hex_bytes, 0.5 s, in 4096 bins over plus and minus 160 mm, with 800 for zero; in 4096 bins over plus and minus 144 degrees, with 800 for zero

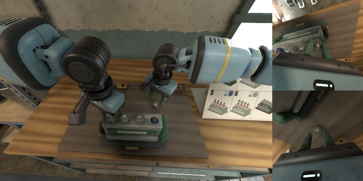R 91 397 301, 0 100 0, -79 0 62, 41. L -88 329 184, 0 100 0, -86 0 50, 27. Base. Head 3 48. Camera 473, 0 74 67, 100 0 0

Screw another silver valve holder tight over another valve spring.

800800800800800800A13805801804800800B55FFF800800800800800
